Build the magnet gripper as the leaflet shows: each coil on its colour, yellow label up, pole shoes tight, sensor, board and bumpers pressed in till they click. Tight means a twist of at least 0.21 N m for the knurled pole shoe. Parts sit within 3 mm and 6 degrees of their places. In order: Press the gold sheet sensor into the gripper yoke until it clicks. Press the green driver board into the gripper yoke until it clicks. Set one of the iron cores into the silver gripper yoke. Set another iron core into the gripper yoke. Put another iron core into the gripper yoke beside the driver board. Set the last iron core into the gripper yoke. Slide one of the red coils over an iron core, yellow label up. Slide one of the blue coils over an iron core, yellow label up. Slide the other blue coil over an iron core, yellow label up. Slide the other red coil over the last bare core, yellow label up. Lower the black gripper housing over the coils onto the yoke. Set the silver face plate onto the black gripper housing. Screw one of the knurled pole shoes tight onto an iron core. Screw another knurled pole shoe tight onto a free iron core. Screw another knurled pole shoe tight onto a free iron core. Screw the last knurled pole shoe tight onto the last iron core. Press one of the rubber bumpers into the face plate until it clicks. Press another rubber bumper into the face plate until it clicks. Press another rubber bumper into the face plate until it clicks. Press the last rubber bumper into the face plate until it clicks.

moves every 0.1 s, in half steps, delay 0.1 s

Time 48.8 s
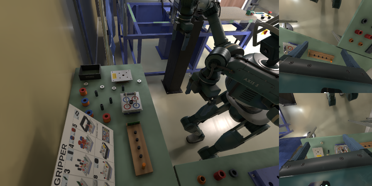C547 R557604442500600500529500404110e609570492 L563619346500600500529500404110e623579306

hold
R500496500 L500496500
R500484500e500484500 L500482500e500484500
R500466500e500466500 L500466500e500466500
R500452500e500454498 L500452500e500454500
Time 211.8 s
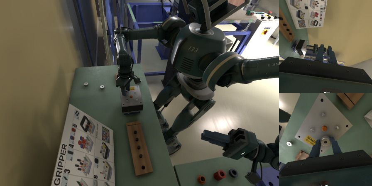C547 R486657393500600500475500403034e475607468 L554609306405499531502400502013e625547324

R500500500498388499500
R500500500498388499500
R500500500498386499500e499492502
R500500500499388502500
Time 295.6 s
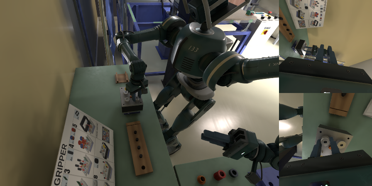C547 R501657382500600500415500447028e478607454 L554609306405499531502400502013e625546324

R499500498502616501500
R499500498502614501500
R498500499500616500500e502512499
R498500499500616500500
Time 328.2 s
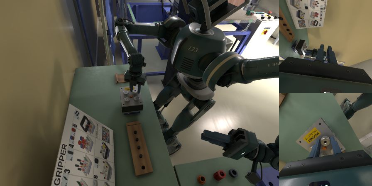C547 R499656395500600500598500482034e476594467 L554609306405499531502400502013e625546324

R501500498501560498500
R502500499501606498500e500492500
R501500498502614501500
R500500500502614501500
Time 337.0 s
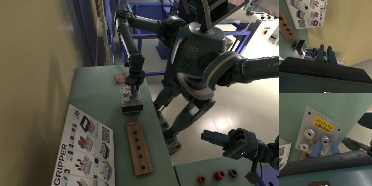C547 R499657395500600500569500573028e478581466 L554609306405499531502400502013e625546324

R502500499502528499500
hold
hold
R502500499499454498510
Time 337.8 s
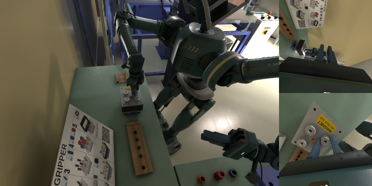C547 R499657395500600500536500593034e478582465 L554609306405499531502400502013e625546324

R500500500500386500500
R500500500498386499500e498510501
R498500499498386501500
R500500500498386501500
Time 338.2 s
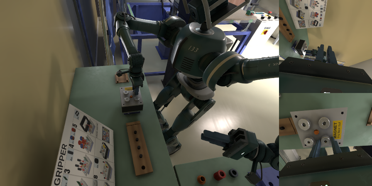C547 R499657395500600500456500590034e477585466 L554609306405499531502400502013e625546324

R500500500500386500500
R500500500498386499500
R500500500498386501500e499506502
R500500500498386501500
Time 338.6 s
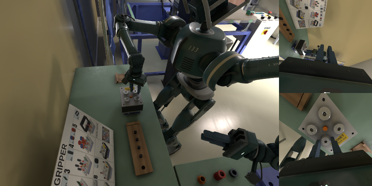C547 R499657395500600500404500530034e476588466 L554609306405499531502400502013e625546324

R500500500499386502500
R500500500500384500500
R500500500498386499500
R500500500498388499500e499504502
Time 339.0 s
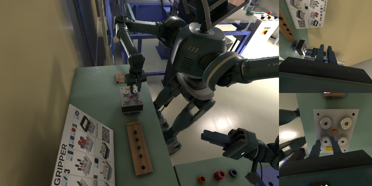C547 R499657395500600500413500450034e476589467 L554609306405499531502400502013e625546324

R500502500498386499500
R500500500500386500500
R500500500498386501500
R500500500498386501500
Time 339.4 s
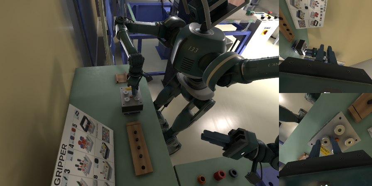C547 R499657395500600499487499401034e476592467 L554609306405499531502400502013e625546324

R500500500500386500500e500500500
R500500500500386500500
R500500500498388499500
R500500500498386499500
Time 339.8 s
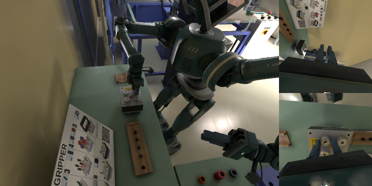C547 R499657395500600500555500416034e476592467 L554609306405499531502400502013e625547324

R500500500498386501500
R500500500499384502500e501498498
R500500500499400502466
R500500500500476500500
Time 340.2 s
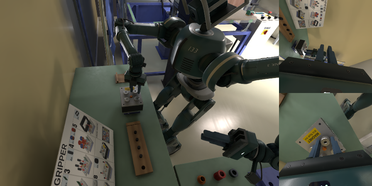C547 R499657395500600500599500489033e476594467 L554609306405499531502400502013e625547325

R500500500501560498500
R502500501501606498500
R502500501502614499500
R502500501502614499500
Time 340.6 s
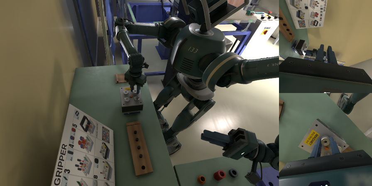C547 R499657395500600500584500445028e476593467 L554609306405499531502400502013e625547325

R502500501502614499500
R502500501500614500500
R502500501502614501500e500488500
R502500501502612499500
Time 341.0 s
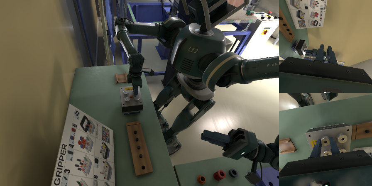C547 R499657395500600499517499401028e476593467 L554609306405499531502400502013e625547325

R502500501502614499500
R502500501501614498500
R502500501502614499500
R502500501502614499500e503486497
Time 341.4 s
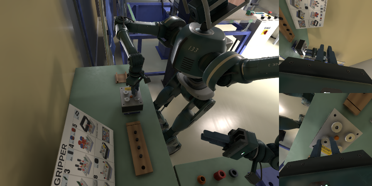C547 R499657395500600499432499426028e476591467 L554609306405499531502400502013e625546324

R502500501502614499500
R502500501502616499500
R502500501502616499500
R502500501502614499500
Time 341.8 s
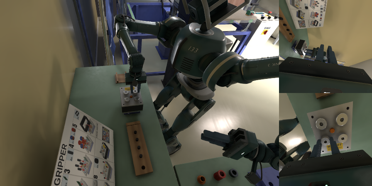C547 R499657395499600500400499500028e476588466 L554609306405499531502400502013e625546324

R502500501501612498500
R502500501501614498500
R502500501501616498500
R502500501501614498500e503486497
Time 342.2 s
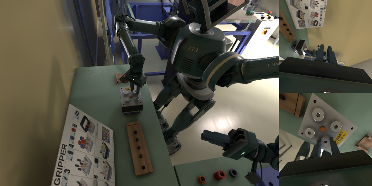C547 R499657395499600500424499565028e477587466 L554609306405499531502400502013e625546324

R502500501501614498500
R502500501501614498500
R502500501501614496500
R502500501501616496500
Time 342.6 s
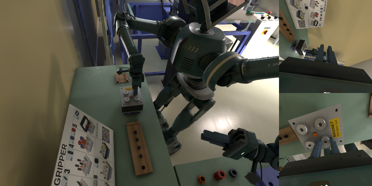C547 R499657395499600500494500600028e477584466 L554609306405499531502400502013e625546324

R502500501502616499500
R502500501502612499500e506480493
R502500501502606499500
R502500501502570499500
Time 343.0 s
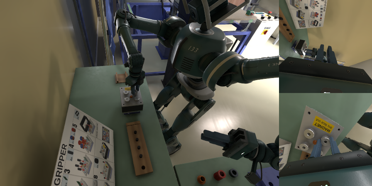C547 R499657395500600500569500572028e478582465 L554609306405499531502400502013e625546324

hold
R502500501501504498500
hold
R502500501501492498510
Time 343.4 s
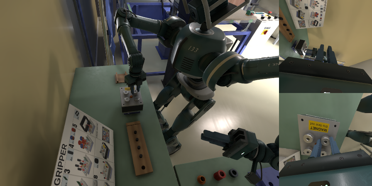C547 R499657395499600500583501556028e478580465 L554609306405499531502400502013e625546324

R502500501501454498506
R500500500500412500500
R498500499498392499500
R498500499498388499500
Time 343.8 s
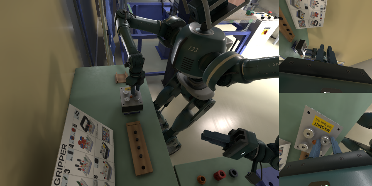C547 R499657395500600500553500585034e478582465 L554609306405499531502400502013e625546324

R498500499498388501500
R500502500498386501500e498510499
R500500500499386502500
R500500500499386502500
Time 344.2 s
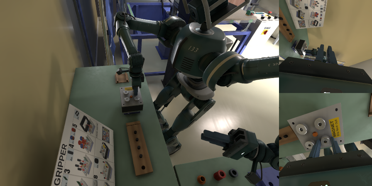C547 R499657395500600500475500597034e477585466 L554609306405499531502400502013e625546324

R500500500498386499500
R500500500498386499500
R500500500498386501500e499504502
R500500500498386501500
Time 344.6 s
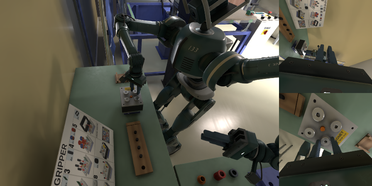C547 R499657395500600500412500548034e477588466 L554609306405499531502400502013e625546324

R500500500500386500500
R500500500500386500500
R500500500498386499500
R500500500498386499500
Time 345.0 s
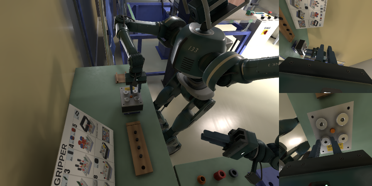C547 R499657395500600500405500469034e476589466 L554609306405499531502400502013e625546324

R500502500498386501500e499504502
R500500500498386501500
R500498500498388501500
R500500500500386500500
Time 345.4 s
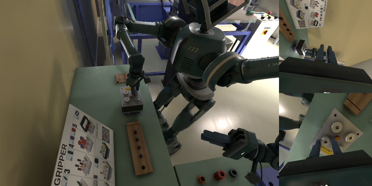C547 R499657395500600499458499409034e476591467 L554609306405499531502400502013e625546324

R500502500500386500500
R500500500500386500500e500500500
R500500500498386499500
R500500500498386499500
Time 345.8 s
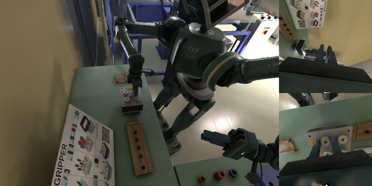C547 R499657395500600500537500407034e476592467 L554609306405499531502400502013e625547324

R500500500498388501500
R500500500498388501500
R500500500499386502500e501498498
R500500500500402500466
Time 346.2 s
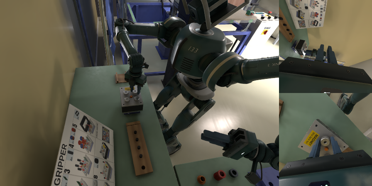C547 R499657395500600500596500473034e476594467 L554609306405499531502400502013e625547324

R500500500500474500500
R500500500500558500500
R502500501502604501500
R502500501502614499500
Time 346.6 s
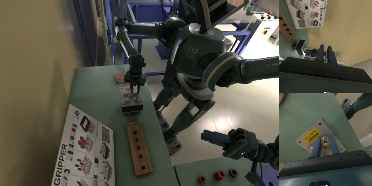C547 R499657395500600500593500464028e476594467 L554609306405499531502400502013e625547325

R502500501502612499500
R502500501500612500500
R502500501502614501500
R502500501502614499500e501488498
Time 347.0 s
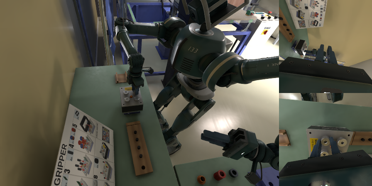C547 R499657395500600499529500404028e476593467 L554609306405499531502400502013e625547325

R502500501502614499500
R502500501502612499500
R502500501502612499500
R502500501502614499500
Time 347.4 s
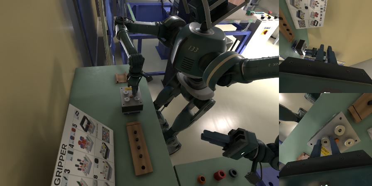C547 R499657395500600499459499409028e476591467 L554609306405499531502400502013e625546324

R502500501502614499500
R502500501502614499500e502486499
R502500501502612499500
R502500501502614499500
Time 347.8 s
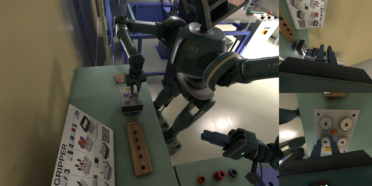C547 R499657395499600500403499476028e476589466 L554609306405499531502400502013e625547324

R502500501502614499500
R502500501501612498500
R502500501501614498500
R502500501501614498500
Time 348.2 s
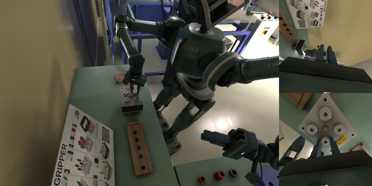C547 R499657395499600500411499545028e477588466 L554609306405499531502400502013e625546324

R502500501501614498500
R502500501502606499500e503486497
R500500500501570498500
R498500499500528500500
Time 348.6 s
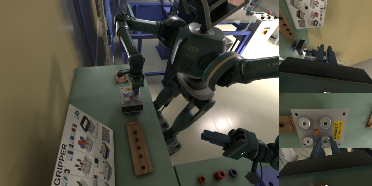C547 R499658395500600501466499594029e477586466 L554609306405499531502400502013e625546324

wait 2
R500500500500502500500
hold
R500500500500526500500
R500500500500570500500
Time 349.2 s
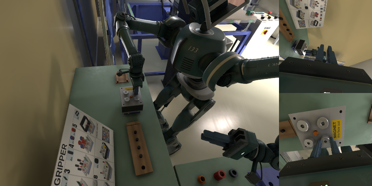C547 R499658395500600500472500596028e477585466 L554609306405499531502400502013e625546324

R500500500502602501500
R500500500502616499500
R500500500502618499500
R499500502502616499500
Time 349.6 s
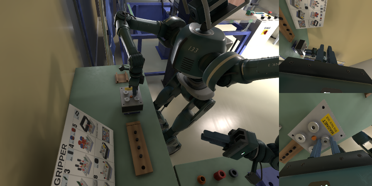C547 R499658395500600500532500595029e478584465 L554609306405499531502400502013e625546324

R499500502502592499500
R502500501500548500500
R502500501500516500500
R502500501
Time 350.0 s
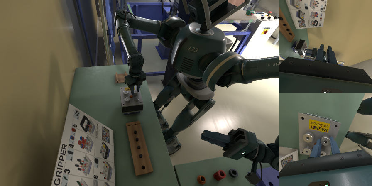C547 R499658395500600500581500559029e478582465 L554609306405499531502400502013e625546324

hold
R502500501501500498510
R502500501501500498506
hold
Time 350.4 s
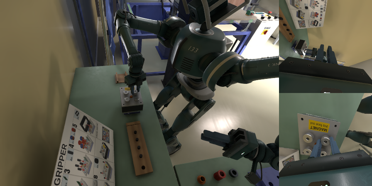C547 R499658395500600500581500558032e478582465 L554609306405499531502400502013e625546324

hold
R499492502 L498494493499498502517
R499478502500498500500 L497484480499496504500
R495466517500496500500e505474520 L496472463494486513500
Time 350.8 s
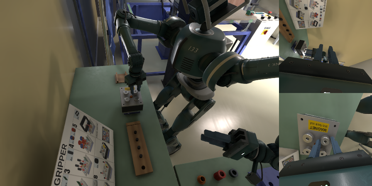C547 R499657395501600500581500558034e478582466 L554608305405498530503400502023e625546324

R488460547500492500500e502474551 L496464451490472528500
R481466573500490500500 L497458439487462538500
R477478591500488500500 L501456432484456539500
R475490599502488501500 L505460424485452535500
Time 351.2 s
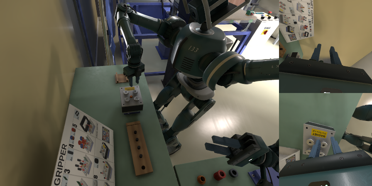C547 R496649406501600500578500563034e478578476 L554601294403480511521403512030e630550324

R474492603502488501500 L509464419488450534500
R474492603500488500500 L515470415491448531500
R473492605500488500500 L520478412492444527500e518538482
R474492603500488500500 L523488415495442524500e510536480
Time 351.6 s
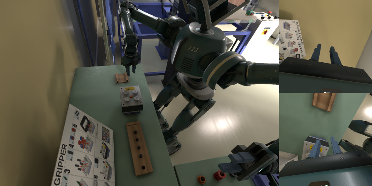C547 R491647427500600500572500569034e481579499 L556594277412458479535411530030e638558321

R474492603502488501500 L525500416499440518500
R474494603502488501500e557524604 L527512416504440514500
R474494603500488500500 L527524421508440509500
R472492602500486500500 L524536426513440504500
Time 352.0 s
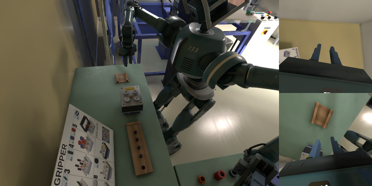C547 R484645452500600500565500576034e495586527 L562595257437449442528415545030e639568315

R472492602502486501500 L520548431519440499500
R473492600502488501500 L514562439524444495500
R474492597502490501500 L506576450529448488500
R478494583502490501500 L497586462534452483500
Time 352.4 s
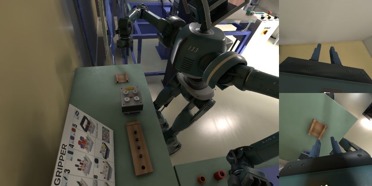C547 R479644473500600500558500581034e509596542 L565608245465463414507408537030e637578309

R481496563502492501500 L485594473540458478500
R488498540 L472600488543466473500
R493498517 L462600501544474469500
L452602515547482466500
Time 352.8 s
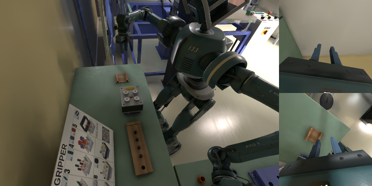C547 R476643482500600501555499584034e515600546 L560628242484495401483402508030e632592303

L442598529550490465500
R500500500500500500500 L436592542550498465500
L430582553548504464500
L426574562546512464500
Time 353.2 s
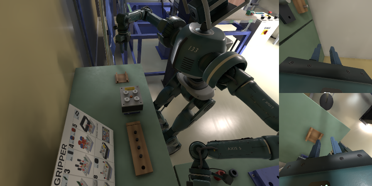C547 R476643482500600501555499584034e515600545 L549645248491529405462410477030e626604300

L423566571544518465500
L425556578541522466500
L425548584541528466500
L425540591541532468500
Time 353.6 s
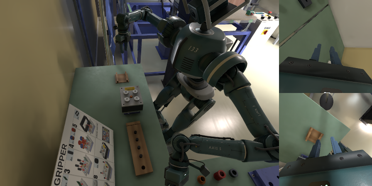C547 R476643482500600501555499584034e515600546 L533658263490559420438434459030e614618299

L428532596538536469500
L431524601536538471500
L437516602533542472500
L442510604533544474500
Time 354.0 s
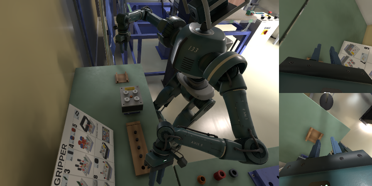C547 R476643482500600501555499584034e515600546 L518664283487581442415461464030e600627300

L448504606533544474500
L453498609530546475500
L457492610530550477500
L464488608527550479500e438490511
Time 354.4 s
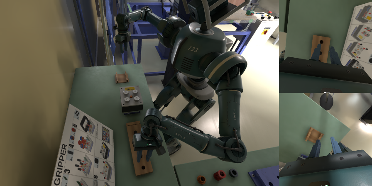C547 R476643482500600501555499584034e515600546 L506664309489594469401486493030e582631303

L470484608527550481500e442472506
L477482606527552481500e448456501
L485484602526552483500e450462506
L489492593523548486500e455474510
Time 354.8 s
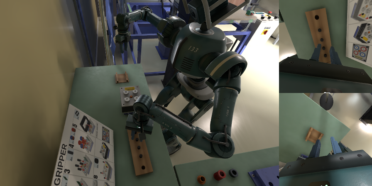C547 R476643482500600501555499584034e515600546 L502661328494599487403497524030e573626304

L493506581520538489500e463486512
L498522558513526491500e476500512
R500500500 L500538529e491510508
L500538506
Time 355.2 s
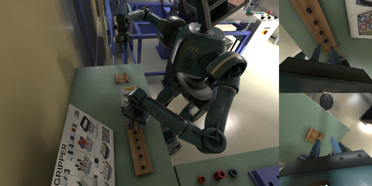C547 R476643482500600501555499584034e515600546 L501665343500600500412500547030e565623307

hold
hold
L500500500
hold
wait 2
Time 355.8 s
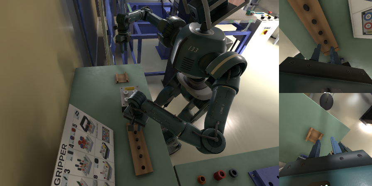C547 R476643482500600501555499584034e515600546 L501667343500600500412500547030e565624307

L501512498500500500494
L501524498
L501540498
L498550499
L500546500
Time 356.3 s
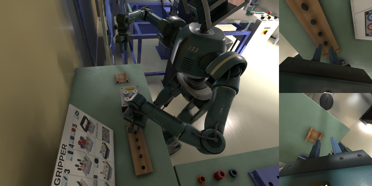C547 R476643482500600501555499584034e515600546 L501672342500600500412500547024e566626307

L500534500
L500518500
hold
hold
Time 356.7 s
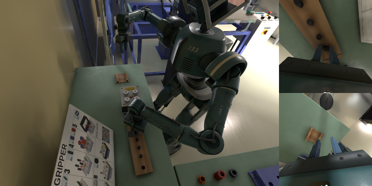C547 R476643482500600501555499584034e515600546 L500679342500600500412500547024e567629308

L500500500500500500476
hold
hold
hold
